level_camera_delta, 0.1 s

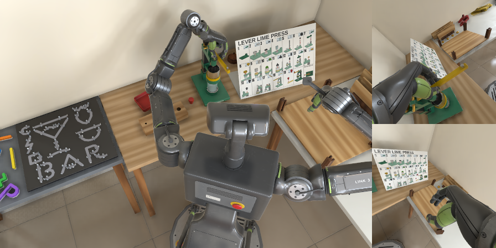R 440 948 712, -20 97 16, 61 -1 79, 30, tips 15 24 124, 24 70 125, 7 69 125, -10 41 66, -22 39 60. L 116 1008 1029, 8 98 -20, -95 2 -31, 7, tips 15 -35 125, 23 -58 125, 6 -57 124, -10 -43 56, -22 -42 51. Base. Camera 1309, -2 83 56, 100 3 0

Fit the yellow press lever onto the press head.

R500500500500500500499t500499500i500500500m500500500r500500500l500500500 L501500497500500500493t500484495i499506497m500508496r500500500l501501501 B500500500
